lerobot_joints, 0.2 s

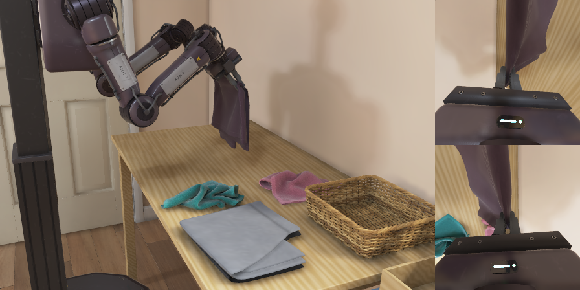R joints 19 1 -12 111 -58 -93 -21, 564 -93 314, 61 1 -79, 79 1 61, 8. L joints 17 1 -9 113 -53 -93 -27, 561 122 313, 61 1 -79, -79 -2 -61, 8. Torso joints 853. Base. Camera -70 -1471 623, 35 88 -33, 93 -37 1
{"right_j1.pos": 19.0, "right_j2.pos": 0.6, "right_j3.pos": -11.6, "right_j4.pos": 110.7, "right_j5.pos": -58.4, "right_j6.pos": -93.2, "right_j7.pos": -21.2, "right_grip.pos": 7, "left_j1.pos": 16.6, "left_j2.pos": 1.3, "left_j3.pos": -9.3, "left_j4.pos": 113.1, "left_j5.pos": -52.7, "left_j6.pos": -93.3, "left_j7.pos": -27.4, "left_grip.pos": 8, "t1.pos": 852.8, "forward.pos": 0.0, "left.pos": 0.0, "turn_left.pos": 0.0}

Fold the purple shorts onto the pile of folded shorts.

{"right_j1.pos": 18.8, "right_j2.pos": 0.6, "right_j3.pos": -11.3, "right_j4.pos": 111.0, "right_j5.pos": -58.5, "right_j6.pos": -93.1, "right_j7.pos": -21.3, "right_grip.pos": 5, "left_j1.pos": 16.6, "left_j2.pos": 1.5, "left_j3.pos": -9.7, "left_j4.pos": 113.3, "left_j5.pos": -52.6, "left_j6.pos": -93.4, "left_j7.pos": -27.1, "left_grip.pos": 5, "t1.pos": 852.9, "forward.pos": -4.1, "left.pos": -22.9, "turn_left.pos": 0.2}
